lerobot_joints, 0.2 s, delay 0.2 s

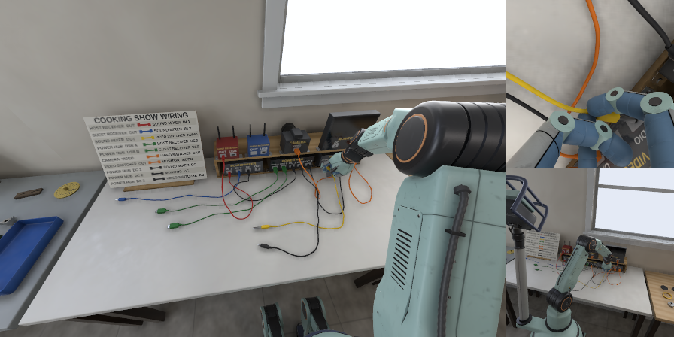R joints 26 28 93 24 33 -43, 540 -230 27, 33 0 -94, 94 0 33, 14, tips 0 28 99, 8 1 131, -8 1 131. Torso joints 164. Base. Head -8 45. Camera 61 199 596, 70 -10 -71, -14 -99 0
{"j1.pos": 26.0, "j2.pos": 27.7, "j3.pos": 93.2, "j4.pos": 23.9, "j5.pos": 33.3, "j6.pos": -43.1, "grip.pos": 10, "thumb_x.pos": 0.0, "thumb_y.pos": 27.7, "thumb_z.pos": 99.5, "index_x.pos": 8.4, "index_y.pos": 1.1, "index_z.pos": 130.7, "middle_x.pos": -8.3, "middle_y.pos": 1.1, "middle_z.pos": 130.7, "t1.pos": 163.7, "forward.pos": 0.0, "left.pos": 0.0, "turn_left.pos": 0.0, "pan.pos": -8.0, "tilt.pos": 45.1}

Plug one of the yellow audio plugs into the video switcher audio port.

{"j1.pos": 25.8, "j2.pos": 29.0, "j3.pos": 91.1, "j4.pos": 23.2, "j5.pos": 34.1, "j6.pos": -42.1, "grip.pos": 0, "thumb_x.pos": 0.0, "thumb_y.pos": 27.7, "thumb_z.pos": 99.4, "index_x.pos": -1.3, "index_y.pos": -0.7, "index_z.pos": 124.2, "middle_x.pos": 2.3, "middle_y.pos": 0.5, "middle_z.pos": 123.6, "t1.pos": 163.7, "forward.pos": 0.0, "left.pos": 0.0, "turn_left.pos": 0.0, "pan.pos": -8.0, "tilt.pos": 45.1}
